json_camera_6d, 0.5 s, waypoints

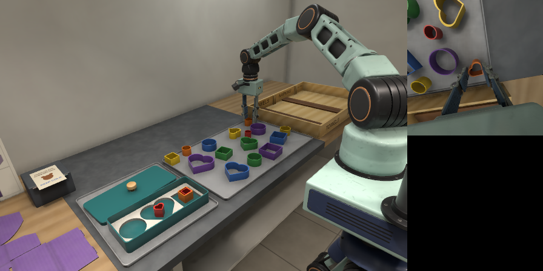R 214 -80 1253, 7 90 44, -72 -26 64, 38. Base. Camera 535, -6 -89 -44
{"arm": {"position": [0.214, -0.080, 1.253], "rotation": [-0.692, 0.355, -0.628, -0.719, -0.261, 0.645], "gripper": 0.038}, "base": [0.000, 0.000, 0.000]}

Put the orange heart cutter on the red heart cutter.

{"arm": {"position": [0.214, -0.092, 1.246], "rotation": [-0.698, 0.350, -0.625, -0.714, -0.265, 0.648], "gripper": 0.028}, "base": [0.000, 0.000, 0.000]}
